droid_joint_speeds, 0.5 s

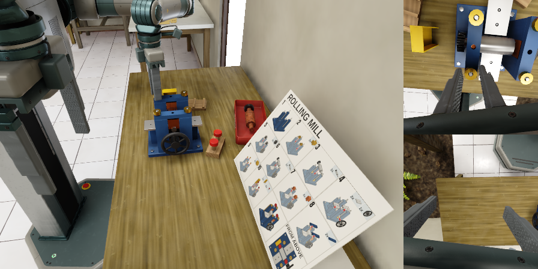R joints 12 110 6 125 -63 93 -146, 368 -477 1139, 0 0 -100, 0 100 0, 128. L joints 87 16 -82 123 92 -97 -50, 425 -3 979, 0 0 -100, 39 -92 0, 31. Torso joints 696. Base. Camera 593 -789 1424, -1 79 -62, 100 2 0

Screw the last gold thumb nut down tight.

[0.00, 0.00, 0.00, 0.00, 0.00, 0.00, 0.00, 0.00, 0.00, 0.00, 0.00, -0.01, 0.00, -0.01, -0.20, 0.91, 0.000, 0.000, 0.000, 0.000]
